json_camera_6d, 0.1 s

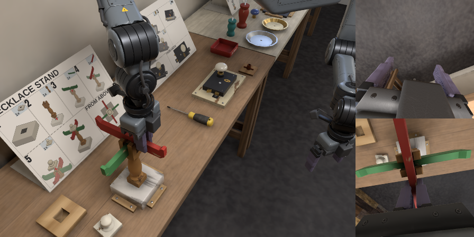R -86 66 764, 1 71 70, 51 -61 61, 13. L 452 133 924, 0 71 70, -95 23 -23, 94. Base. Camera 1580, 0 -71 -70
{"right": {"position": [-0.086, 0.066, 0.764], "rotation": [-0.860, -0.356, 0.366, 0.510, -0.608, 0.609], "gripper": 0.013}, "left": {"position": [0.452, 0.133, 0.924], "rotation": [0.326, 0.664, -0.673, -0.945, 0.232, -0.230], "gripper": 0.094}, "base": [0.000, 0.000, 0.000]}

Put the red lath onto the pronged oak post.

{"right": {"position": [-0.086, 0.069, 0.767], "rotation": [-0.860, -0.356, 0.366, 0.510, -0.607, 0.609], "gripper": 0.006}, "left": {"position": [0.452, 0.133, 0.924], "rotation": [0.326, 0.664, -0.673, -0.945, 0.232, -0.230], "gripper": 0.094}, "base": [0.000, 0.000, 0.000]}
